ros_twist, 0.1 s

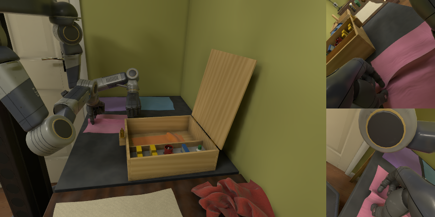R 183 162 14, 0 -1 -100, -21 98 -1, 17, tips 16 22 124, 17 63 123, 6 43 70, -10 40 62, -21 39 56. L 362 199 13, 0 0 -100, -21 98 0, 0, tips 16 -33 122, 17 -53 121, 7 -44 67, -10 -40 60, -21 -40 54. Base. Camera 579 -656 469, -5 91 -40, 100 8 5

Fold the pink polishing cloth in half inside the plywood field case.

right_twist: {linear: {x: 0.000, y: 0.000, z: 0.000}, angular: {x: 0.00, y: 0.00, z: 0.00}}
right_gripper: {position: 0.000}
right_thumb: {thumb_x: -0.004, thumb_y: 0.017, thumb_z: -0.004}
right_index: {index_x: -0.003, index_y: -0.022, index_z: 0.000}
right_middle: {middle_x: 0.000, middle_y: 0.000, middle_z: -0.017}
right_ring: {ring_x: 0.001, ring_y: -0.001, ring_z: -0.013}
right_little: {little_x: 0.000, little_y: 0.000, little_z: 0.000}
left_twist: {linear: {x: 0.000, y: 0.000, z: 0.000}, angular: {x: 0.00, y: 0.00, z: 0.00}}
left_gripper: {position: 0.000}
left_thumb: {thumb_x: 0.001, thumb_y: -0.009, thumb_z: 0.000}
left_index: {index_x: -0.002, index_y: 0.013, index_z: 0.001}
left_middle: {middle_x: 0.000, middle_y: 0.000, middle_z: -0.009}
left_ring: {ring_x: 0.000, ring_y: 0.000, ring_z: 0.000}
left_little: {little_x: -0.002, little_y: -0.005, little_z: -0.013}
cmd_vel: {linear: {x: 0.000, y: 0.000}, angular: {z: 0.00}}
